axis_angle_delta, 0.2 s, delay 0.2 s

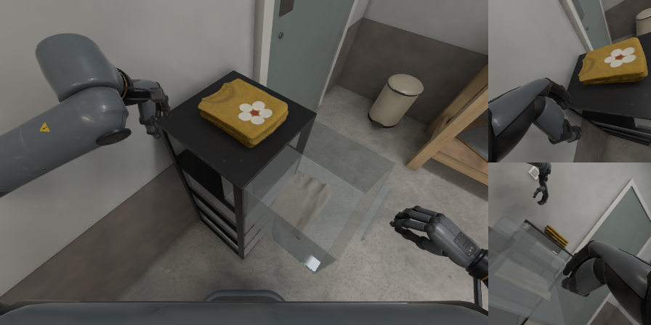R 312 -392 853, 54 39 -75, 59 45 67, 5, tips 17 36 124, 24 58 125, 6 57 125, -14 58 121. L 488 195 1041, 0 -1 -100, -100 0 0, 47, tips 17 -15 124, 26 -78 124, 6 -79 125, -15 -78 121. Base. Head 0 55. Camera 122 0 1404, 57 0 -82, 0 -100 0

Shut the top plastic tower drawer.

right position: 0.4 0.6 -0.3; gripper: 0.0; thumb: 0.1 1.1 -0.2; index: 0.0 -0.9 -0.2; middle: 0.0 -0.5 -0.1; ring: 0.0 -0.6 0.0
left position: 0.0 0.0 0.0; gripper: 4.7; thumb: 0.0 0.0 0.0; index: 0.0 0.0 0.0; middle: 0.0 0.0 0.0; ring: 0.0 0.0 0.0
head: 0.1 0.0
